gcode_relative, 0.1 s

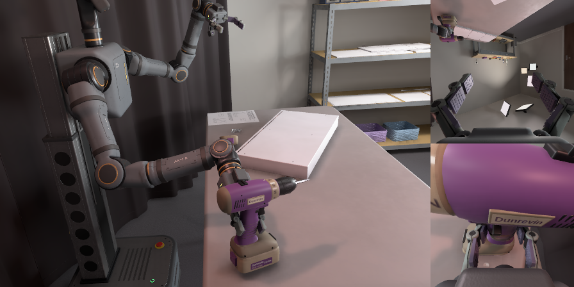R 534 -580 868, 21 -87 -44, -91 -34 23, 45. L 563 204 1255, 55 -71 -43, 80 61 2, 106. Camera 469 -1219 1357, -1 92 -39, 100 -2 -6

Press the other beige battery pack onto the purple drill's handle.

T1 G91 G1 X-0.8 Y-0.3 Z-4.6 A0.0 B0.0 C0.0 S34.5
